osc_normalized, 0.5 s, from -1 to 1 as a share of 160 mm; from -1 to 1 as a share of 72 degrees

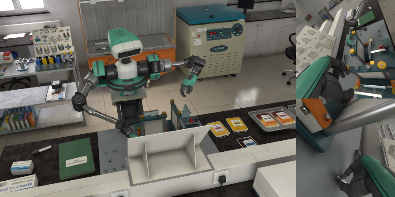R 602 -21 30, 51 -7 -86, 15 99 0, 2, tips 15 35 124, 16 58 126, 6 45 62, -10 43 56, -22 42 51. L 428 342 314, 0 0 -100, -50 86 0, 34, tips 15 -22 124, 24 -72 125, 6 -71 125, -10 -40 66, -21 -39 59. Base. Camera 1816 -171 1187, -84 15 -52, 21 98 -4

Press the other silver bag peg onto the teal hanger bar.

[-0.005, 0.000, -0.003, -0.009, -0.075, 0.000, 1.00, 0.000, 0.000, 0.000, 0.000, 0.000, 0.000, 0.000, 0.000, 0.000, 0.000, 0.000, 0.000, 0.000, 0.000, 0.000, 0.000, 0.000, 0.000, 0.000, 0.000, 0.000, 0.28, 0.000, 0.000, 0.000, 0.000, 0.000, 0.000, 0.000, 0.000, 0.000, 0.000, 0.000, 0.000, 0.000, 0.000, 0.000, 0.000, 0.000, 0.000]
